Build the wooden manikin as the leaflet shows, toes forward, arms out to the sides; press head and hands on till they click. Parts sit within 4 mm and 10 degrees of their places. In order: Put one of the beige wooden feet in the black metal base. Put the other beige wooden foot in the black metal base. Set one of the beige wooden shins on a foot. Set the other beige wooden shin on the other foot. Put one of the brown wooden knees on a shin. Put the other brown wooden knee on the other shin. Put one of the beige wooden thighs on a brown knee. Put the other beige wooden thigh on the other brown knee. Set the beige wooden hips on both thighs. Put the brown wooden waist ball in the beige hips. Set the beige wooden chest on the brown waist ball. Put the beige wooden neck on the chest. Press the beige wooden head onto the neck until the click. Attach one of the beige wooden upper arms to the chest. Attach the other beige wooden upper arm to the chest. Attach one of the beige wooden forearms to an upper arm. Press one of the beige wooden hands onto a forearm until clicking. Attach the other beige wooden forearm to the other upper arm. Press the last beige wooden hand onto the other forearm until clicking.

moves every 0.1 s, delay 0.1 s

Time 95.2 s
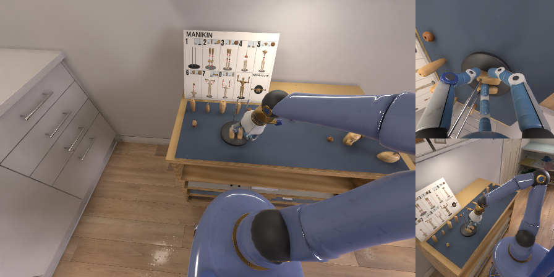C556 R537636350487593534453525415024t500483647i512507647m476514647e581540266

Rm502498499
hold
Rm503498499
hold
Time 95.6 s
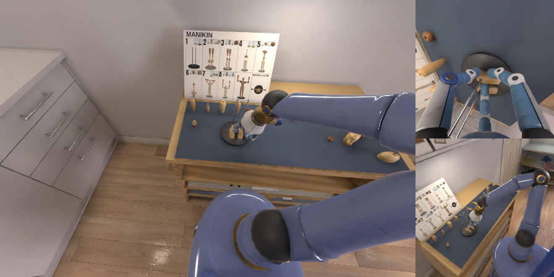C556 R537636350487593534453525415022t500483647i512507647m477513646e581540266

hold
hold
Rm501500500
hold
Rm500501500
Rm500501500
hold
Rm500501500
hold
hold
Rm500499500
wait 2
Ri503502500m497501500
Rm497502500
hold
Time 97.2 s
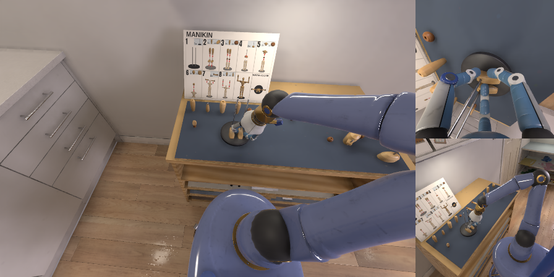C556 R537636350487593534453525415025t500483647i513508646m475514647e581540266

hold
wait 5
R500497500
R500492500
R500484500
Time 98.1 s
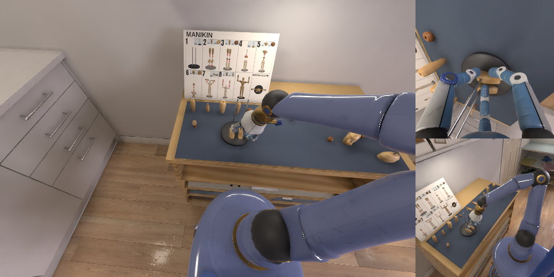C556 R537635350487593534453525415027t500483647i515509647m474515647e581541265

R500477500
R501467500
R501458500
R500449500
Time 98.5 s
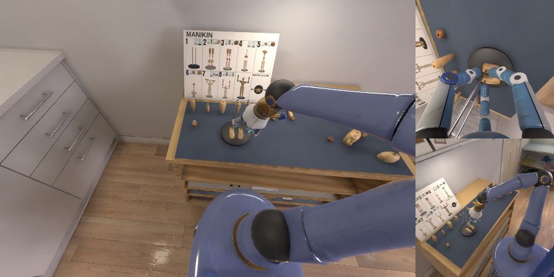C556 R537624350487593535453525415027t500483647i515509647m474515647e584542260

R500443500
R500440501
R500442502499501501500
R499450505498503501500e492495507
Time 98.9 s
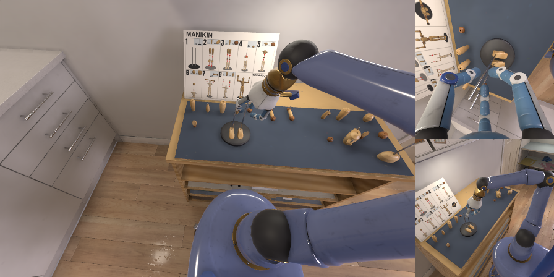C556 R537596351487593535452524416027t500483647i515509647m474515647e584542257

R498461509496506501500e485492513
R498476515494511502500
R497490519492516503500
R497505525490520503500
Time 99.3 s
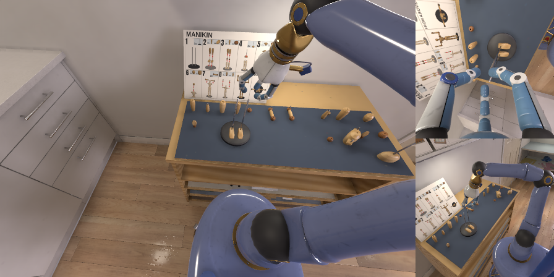C556 R537585355488595530442518421027t500483647i515509647m474515647e575537264

R497515529489523502500e466491534
R497521531489526502500e478500542
R498525532490528501500e491510548
R498529533490528500500e496518552
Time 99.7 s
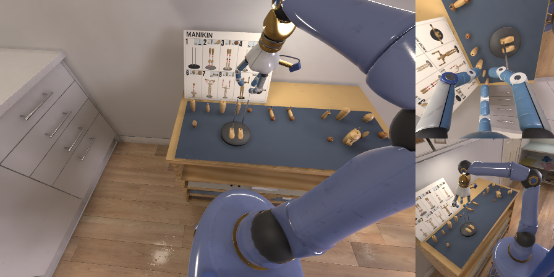C556 R536592367493598517417504444027t500483647i515509647m474515647e565538282

R497530532490527499500
R497533529491524498500
R497534525493521498500
R498533519495517498500e500521531
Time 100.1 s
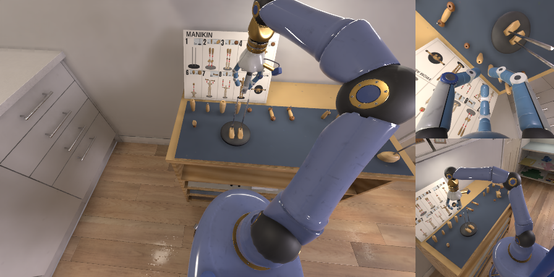C556 R535605379499600503402500478027t500483647i515509647m474515647e563547303

R499530514497513498500e503519523
R500526508498508499500
R500521504
R500515501
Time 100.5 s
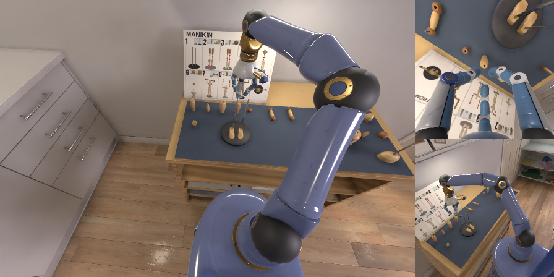C556 R535617384501600498400501495027t500483647i515509647m474515647e565554310

R500509500
R500504500
hold
hold
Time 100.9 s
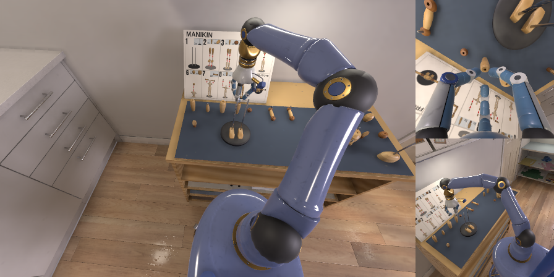C556 R535620385501600499400501495027t500483647i515509647m474515647e565554310

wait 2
R499501500500501500500t500492500i508504500m504498500
R499503500t500489500i510505500m502499500
R500508500
R500513500i505503500
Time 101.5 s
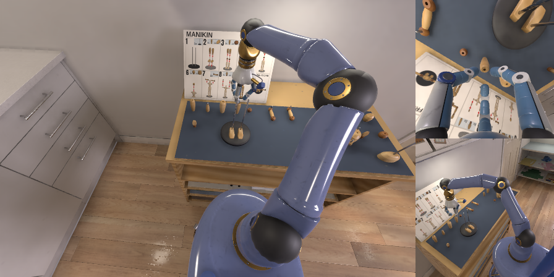C556 R534621385501600499400501496036t500475647i521512647m476514647e565554311

R500517500t500499500e509507503
R500519500501500500500e511508504
R501517500
R500513499
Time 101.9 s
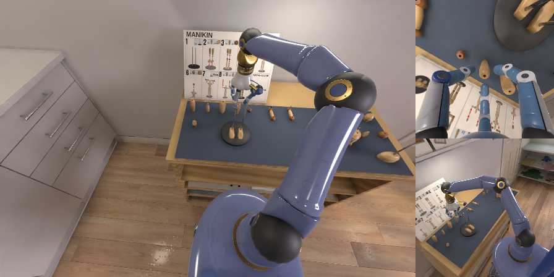C556 R534629385501600499400501496040t500472647i524514647m476514647e569557312

R500509499
R500504500
hold
R500500500
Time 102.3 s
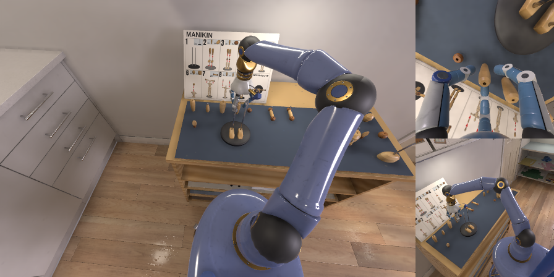C556 R534632385501600499400501495040t500472647i524514647m476514647e569558313

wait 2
Rt500503500i498499500m503498500
Rt500506500i496498500m505497500
Ri496498500
Rt500506500i496498500m505497500
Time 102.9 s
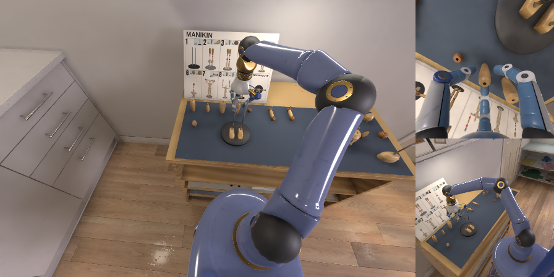C556 R534632384501600499400501495034t500476647i522513647m479512647e569558313

Rt500506500i496498500m505497500
Rt500506500i496498500m505497500
Rt500506500i496498500m505497500
Rt500506500i496497500m505497500
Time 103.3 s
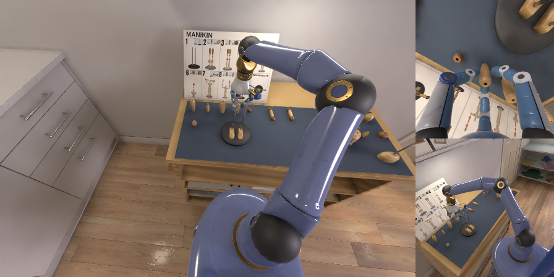C556 R534632384501600499400501496022t500483647i518511647m484509647e569558313

Rt500502499i498499499m502499499
R500498500t500504497i494497497m506496496
R500496500t500506496i492496496m508495495
R500491500t500506497i493496497
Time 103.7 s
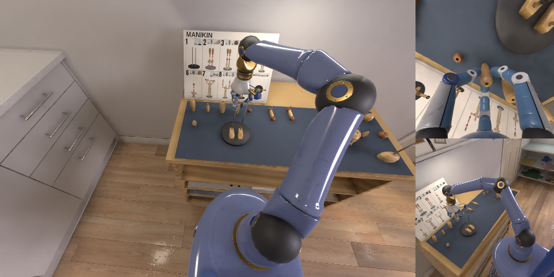C556 R534632384501600499400501496019t500484647i517510647m485509647e569558312

R500487500
R500481500
R500475499
R500468494
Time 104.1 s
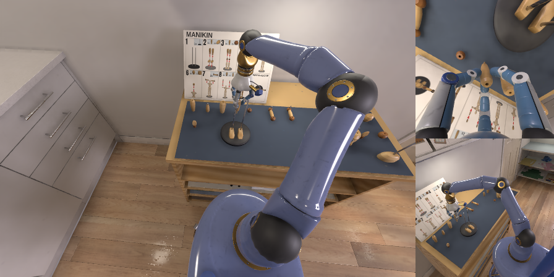C556 R534625385501600500400501496019t500484646i517510646m485509647e568556311

R500461489
R500456482499502500500e493482481
R500452476e492478475
R500449468500503500500e493476469
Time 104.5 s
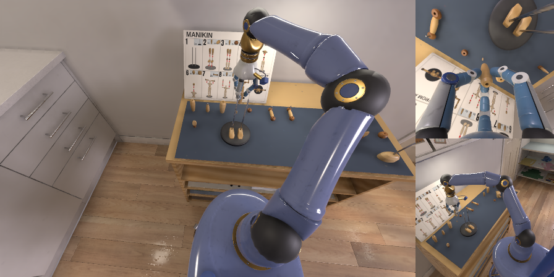C556 R534608379501600499400501497019t500484646i517510646m485509647e566548303

R499449462500503500500e492476464
R499451460499503500500e490478464
R499455463499503500500e489480467
R500463469e489485473
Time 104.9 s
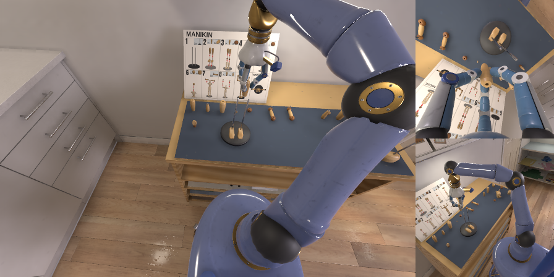C556 R534586364501600500400501502019t500484646i517510646m485509647e562538287

R500471475499502500500e490490480
R500481483e493494487
R500488490e495497494
R500495496e498499499
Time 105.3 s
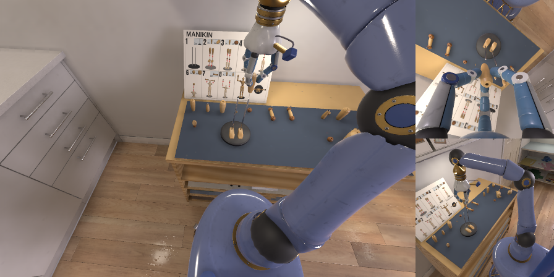C556 R534575354501600500400501504019t500484646i517510646m485509647e558535280

Re500500501
R501500500499501500500
hold
hold
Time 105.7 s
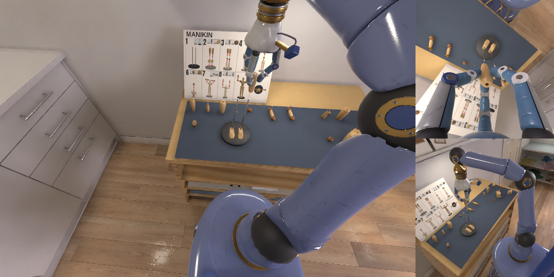C556 R534574354501600499400501505019t500484646i517510646m485509647e558535280

hold
Rt500505498i493496497m508497497
hold
hold
R500501500500500501500
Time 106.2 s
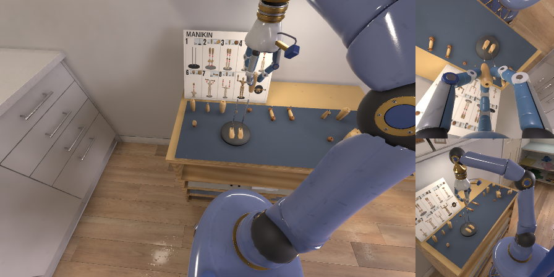C556 R534574354501600499400501505019t500484646i517510646m485509647e558535280

R501504500500500502500t500504498i494496497m506497497
R502508500500500503500t500503499i495497498m505497498
R502510499499500504500
R502511500499500505500
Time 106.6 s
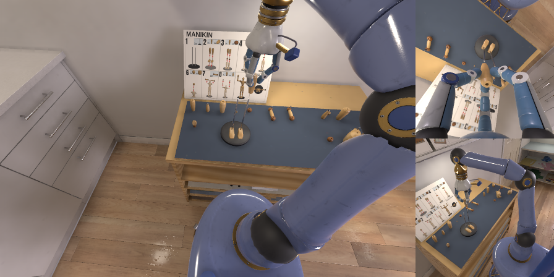C556 R534577354497600499400497505019t500484647i517510646m485509647e560535279

R502512500499500504500
R502510500500500503500
R501508500
R500507500
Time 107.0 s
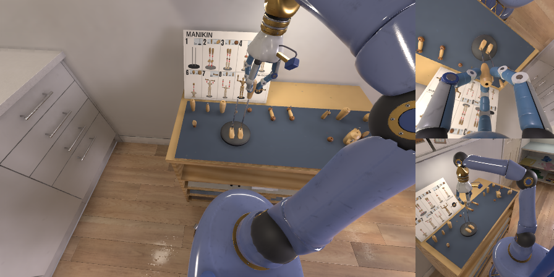C556 R535582353492600498400492505019t500484647i517510646m485509647e562535278

R500506500
R500503500
R500502500
hold
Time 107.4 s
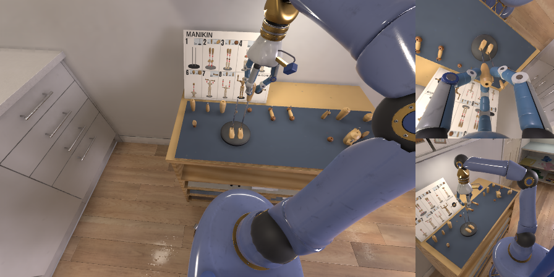C556 R535584354492600498400492505019t500484647i517510647m485509647e562535278

hold
hold
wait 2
R500502500t500503499i496498498m505498498
R500506500
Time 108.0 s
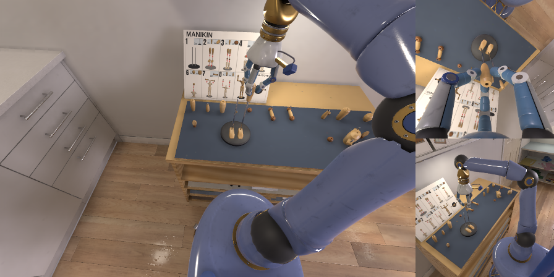C556 R535584354492600498400492505019t500484647i517510647m485509647e562535278

R500511500e498499498
R500516500m504498498e499499497
R500521500500500501500e502499497
R500525500500500502500t500502499i496499498
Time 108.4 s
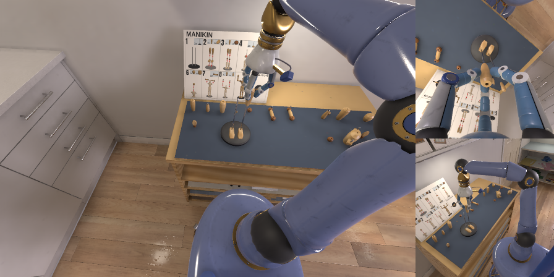C556 R535591353492600498400492505020t500484647i517510646m485509647e563535277

R501526499501500505500
R501526499501500509500m503498498
R503526500501500513500i497498499
R503526500502500516500
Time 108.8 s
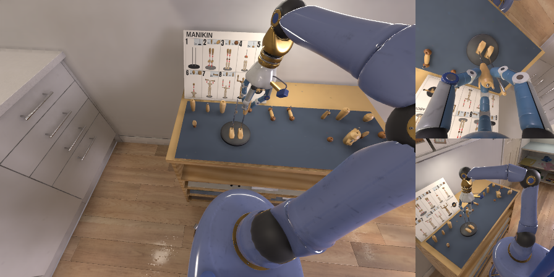C556 R535605353477597499403477505020t500484647i517510646m485509647e569537276

R503526499502500517500
R502525499502500516500
R502526500502500512500e524514499
R501525500501501508500e517511501
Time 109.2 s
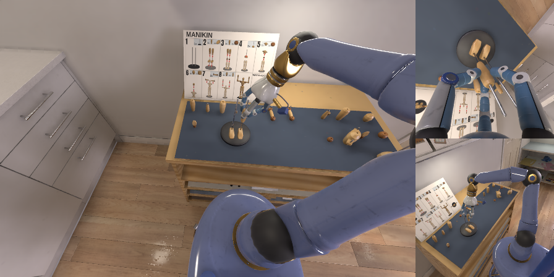C556 R535614353459591501409459504020t500484647i517510647m484509647e582543275

R500523500500500505500e512508504
R500521500500500502500e508506504
R499516500
R500510500
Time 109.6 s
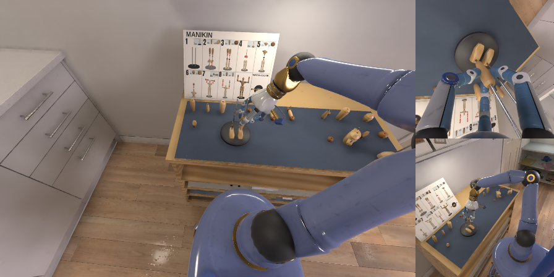C556 R535623353455589501411455504021t500484647i517510647m484509647e586546277

R500505500
R500502500
R500501500
hold
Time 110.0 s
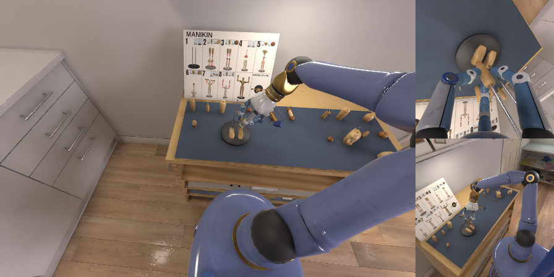C556 R535625353455589501411455505021t500484647i518510647m484509647e586546277

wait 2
Rt500501499i498499499m502499499
Rt500501500i499500500m501500500
Rt500499500i501501500m499501500
Rt500498500i502501500m498501500
Rt500497500i502501500m498501500
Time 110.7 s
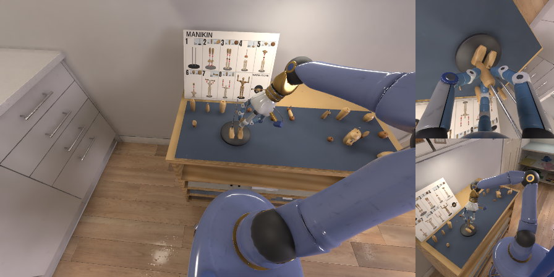C556 R535625353455589501411455505024t500482647i519511647m483510647e586546277

Rt500497500i503501500m497501500
Rt500491500i507504500m493504500
Ri505503500
Rt500493500i503502500
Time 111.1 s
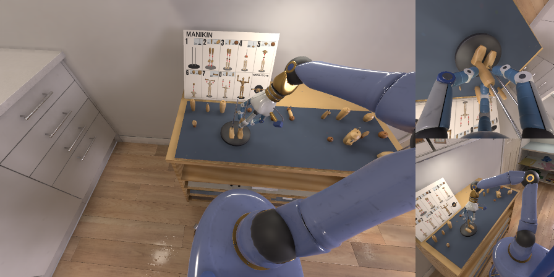C556 R535625353455589501411455505036t500475647i524514647m478513647e586546277

hold
hold
hold
R500498500
R500494500
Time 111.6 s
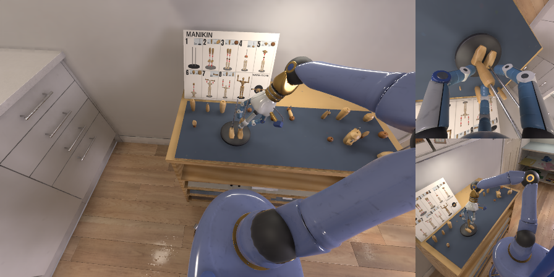C556 R535624353455589501411455505040t500472647i524514647m476514647e586546277

R500487500
R500478500
R500467500
R499456500
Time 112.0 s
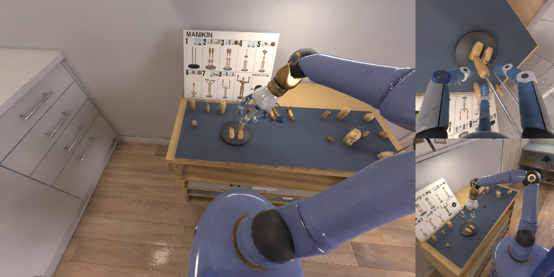C556 R535615353455589502411455505040t500472647i524514647m476514647e584544275

R500448500
R499442500e485490496
R496445503500500499500
R489455506499500498500
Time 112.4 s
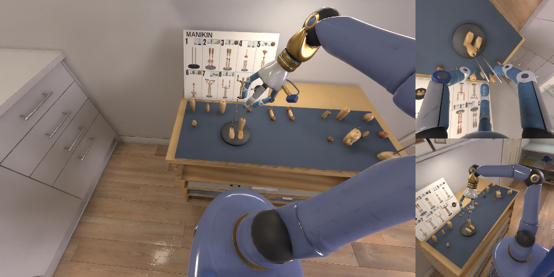C556 R535592354456590502410456505040t500472647i524514647m476514647e578540273

R482471511499501496500
R475488516498502494500
R467505522498502493500
R461521527498503491500
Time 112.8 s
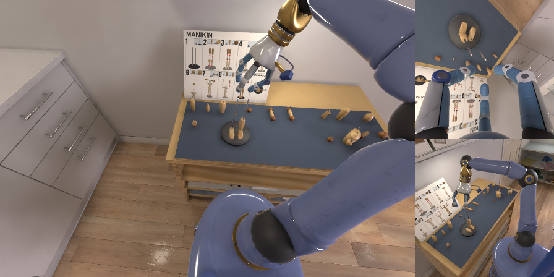C556 R525586361464593501407464508040t500472647i524514647m476514647e570540283

R456531529499504489500
R453535530500504489500
R453537530500504489500
R453537531500504489500
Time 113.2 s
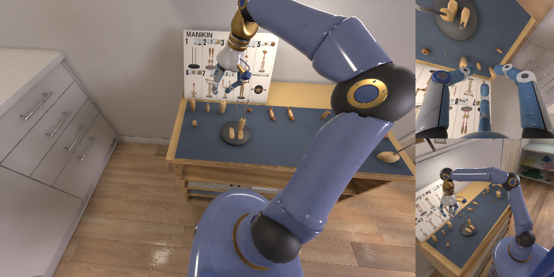C556 R504602374482598499403482514040t500472647i524514647m476514647e559546303

R458534526500503489500e481545559
R473523517500503493500e503559557
R492510511502503498500e510543535
R500502503502502500500e507517512
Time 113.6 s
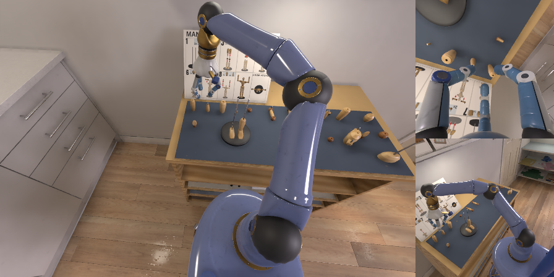C556 R494610381490599499402490517040t500472647i524514647m476514647e555565323

hold
hold
R500499500
hold
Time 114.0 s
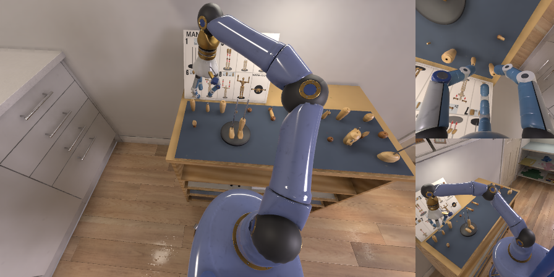C556 R495610381490599500402490517040t500472647i524514647m476514647e556565324

hold
R500500500
hold
R500501500
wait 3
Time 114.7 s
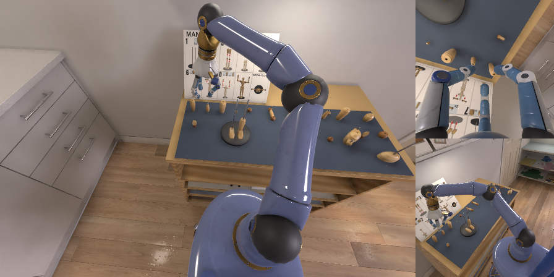C556 R494610381490599500402490517040t500472647i524514647m476514647e556566324

R500499494
R500499488500500499500
R500498478500500498500
R500498468500501498500
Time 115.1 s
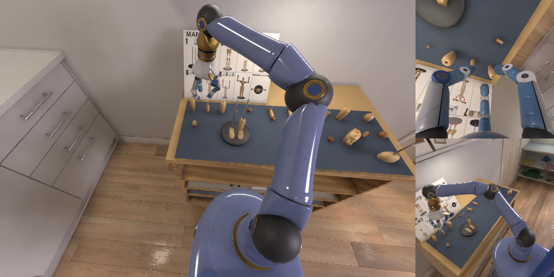C556 R494610376491600501402491517040t500472647i524514647m476514647e559563321

R500496454499501497500
R500496445499501496500
R500496440499501496500
R500496441499501496500e512481473
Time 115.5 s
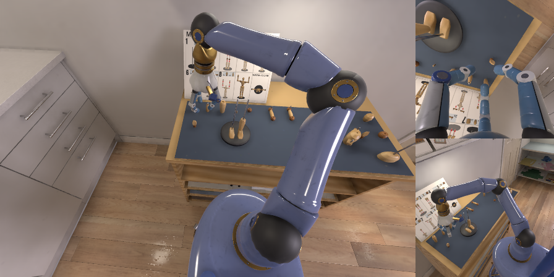C556 R495609354496600501402496519040t500472647i524514647m476514647e566554310

R500496449498501496500e508486479
R500497460498501497500
R500498473
R500499484
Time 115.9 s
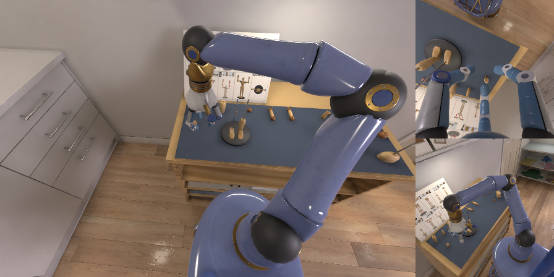C556 R495608336500600501402500521040t500472647i524514647m476514647e569549302

R500499493
R500499498499500499500
hold
R500500500
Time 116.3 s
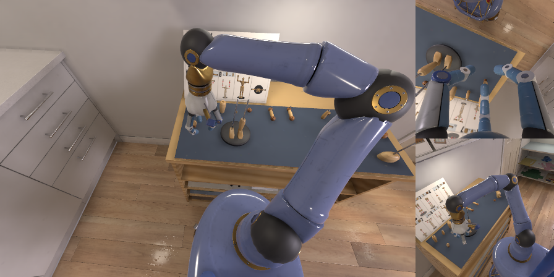C556 R495608334501600500402501521040t500472647i524514647m476514647e568548301

hold
R500497500
R500492500e501494501
R500487500e501487502
R500482500e501481501
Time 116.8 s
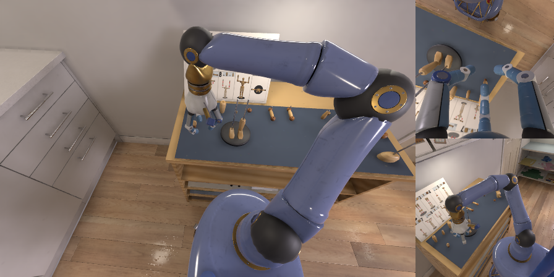C556 R495607334501600500402501521040t500472647i524514647m476514647e568548302

R500478500e500479499
R500473500e500478498
R500475500e500479499
R500479500e500479500
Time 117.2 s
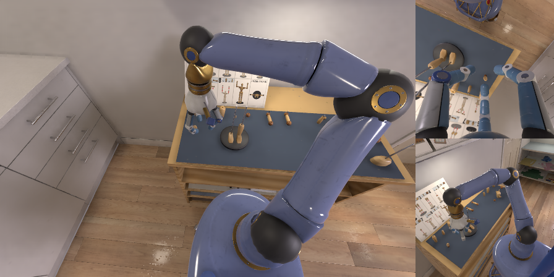C556 R495606334501600500402501521040t500472647i524514647m476514647e568548301

R500480500e501479500
R500479500e501479500
R501478500e500479499
R500480500e500480499
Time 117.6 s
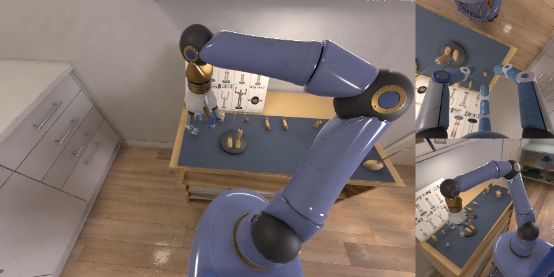C556 R495606334501600500402501521040t500472647i524514647m476514647e568547301

R500481500e500481500
R500482500e501481501
R500480500e501480500
R500479500e500479499
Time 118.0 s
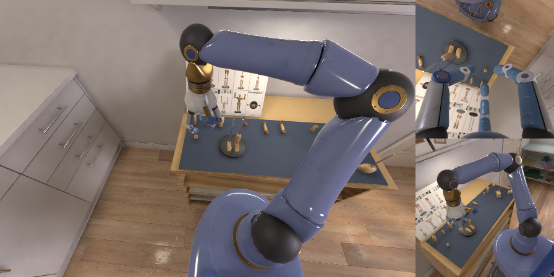C556 R495606334501600500402501521040t500472647i524514647m476514647e568547301

R500480500e500480500
R500481500e501480500
R500479500e501480500
R500478500e501479500
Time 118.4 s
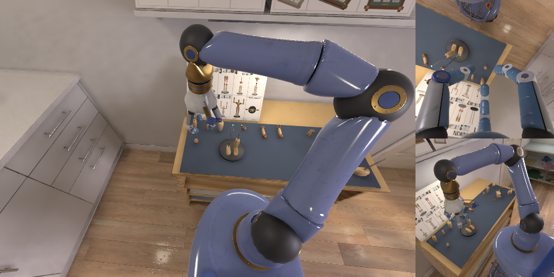C556 R495606334501600500402501521040t500472647i524514647m476514647e568547301

R500479500e501479500
R500480500e501479500
R500480500e501479500
R500483500e501480501
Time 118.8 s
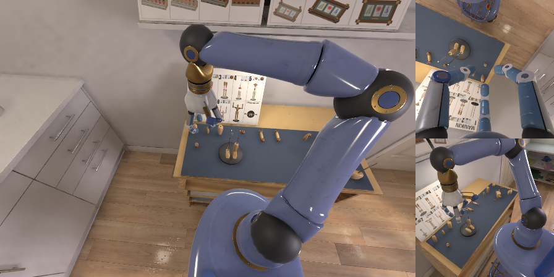C556 R495606334501600500402501521040t500472647i524514647m476514647e568547301

R500489500e501485501
R500495500e501492500
hold
hold
